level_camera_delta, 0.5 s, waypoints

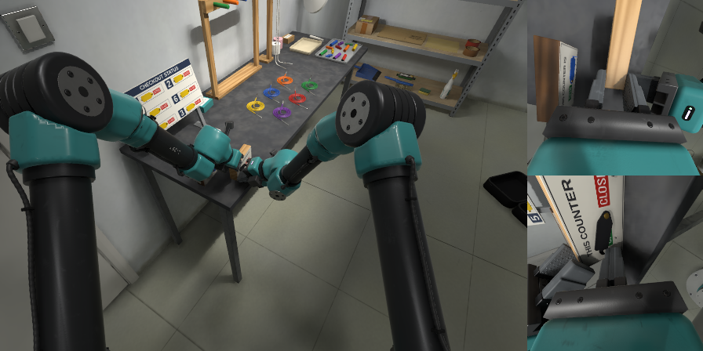R -73 691 636, -76 57 30, 58 81 -9, 0. L -104 644 650, 19 87 46, 92 0 -39, 29. Camera 721, 0 73 68, 100 0 0

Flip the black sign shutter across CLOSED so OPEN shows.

R503490499532477488501 L501499499500500499471
